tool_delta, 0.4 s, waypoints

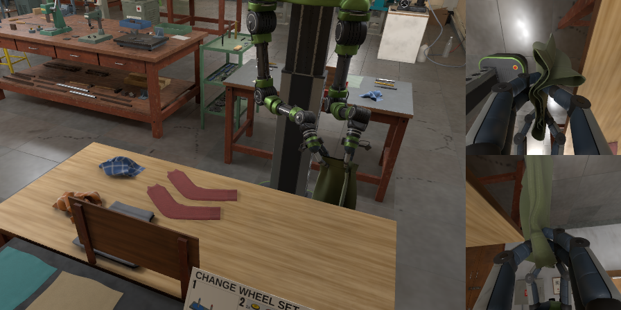R 467 911 1406, 59 76 -26, 41 -1 91, 0, tips 0 -9 146, 12 6 147, -12 7 148. L 544 895 1371, -1 100 0, -43 0 -90, 0, tips 0 3 143, 12 -11 146, -12 -10 148. Base. Camera 1832, 2 53 85, 100 -3 0

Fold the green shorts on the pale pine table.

R529500531500500500500t500531481i500476486m500473485 L503499542500501500500t500476484i500523488m500526486 B500500500
